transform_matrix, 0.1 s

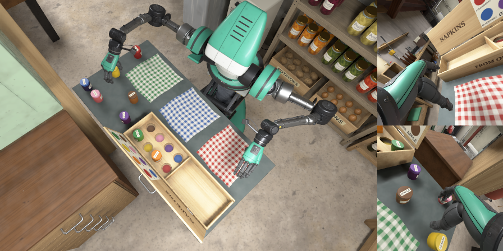R 509 -467 137, 2 0 -100, 100 9 2, 69, tips 15 5 125, 24 89 125, 6 89 125, -10 40 66, -21 39 60. L 522 328 155, 35 2 -94, -94 -7 -35, 96, tips 15 12 123, 21 -106 124, 4 -106 125, -13 -107 122, -28 -104 102. Base. Camera 902 237 1264, -33 -18 -93, -59 81 5
right matrix: -0.090 0.996 0.019 0.509 0.996 0.090 0.005 -0.467 0.003 0.020 -1.000 0.137; gripper: 0.069; thumb: 0.015 0.005 0.125; index: 0.024 0.089 0.125; middle: 0.006 0.089 0.125; ring: -0.010 0.040 0.066; little: -0.021 0.039 0.060
left matrix: 0.076 -0.935 0.345 0.522 -0.997 -0.074 0.017 0.328 0.010 -0.346 -0.938 0.155; gripper: 0.096; thumb: 0.015 0.012 0.123; index: 0.021 -0.106 0.124; middle: 0.004 -0.106 0.125; ring: -0.013 -0.107 0.122; little: -0.028 -0.104 0.102
base: 0.000 0.000 0.000

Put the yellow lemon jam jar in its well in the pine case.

right matrix: 0.006 1.000 0.007 0.482 1.000 -0.006 0.005 -0.511 0.005 0.007 -1.000 0.136; middle: 0.006 0.089 0.126
left matrix: 0.076 -0.935 0.345 0.522 -0.997 -0.074 0.018 0.328 0.009 -0.346 -0.938 0.155
